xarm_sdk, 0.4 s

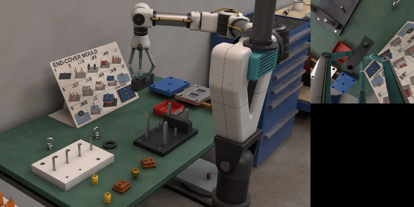R 656 -354 1034, 1 0 -100, 99 11 1, 17, tips 0 -33 198, 1 4 197, -7 4 197. Base. Camera -454 1026 1735, 54 -73 -42, -80 -60 3
arm.set_servo_cartesian([656.5, -354.0, 1033.6, 179.5, 0.2, 96.5])
arm.set_gripper_position(83)
arm.move_thumb(0.0, -32.5, 198.3)
arm.move_index(0.7, 3.9, 197.3)
arm.move_middle(-7.4, 3.6, 196.6)
base.move(0.0, 0.0, 0.0)

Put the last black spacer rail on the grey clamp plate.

arm.set_servo_cartesian([602.6, -311.2, 1035.1, 180.2, -0.1, 116.0])
arm.set_gripper_position(132)
arm.move_thumb(0.0, 5.8, 185.4)
arm.move_index(-16.3, -29.0, 180.4)
arm.move_middle(8.7, -19.4, 185.6)
